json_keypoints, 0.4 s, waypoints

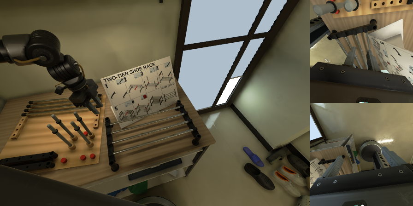R 382 -419 394, 0 0 -100, -84 -54 0, 110. L 439 346 230, 1 -25 -97, 100 4 0, 32. Head 13 49. Camera 126 18 706, 64 14 -76, 22 -98 0
{"right": {"points": [382.2, -418.8, 514.1, 437.0, -383.7, 394.2, 327.5, -453.7, 394.1]}, "left": {"points": [438.5, 376.4, 346.5, 465.2, 347.0, 230.4, 413.8, 344.7, 230.6]}, "head": [0.221, 0.861]}

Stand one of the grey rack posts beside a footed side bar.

{"right": {"points": [382.2, -419.5, 514.1, 437.2, -384.4, 394.2, 327.6, -454.4, 394.0]}, "left": {"points": [395.6, 463.6, 372.5, 421.2, 430.0, 257.3, 369.7, 430.3, 257.3]}}
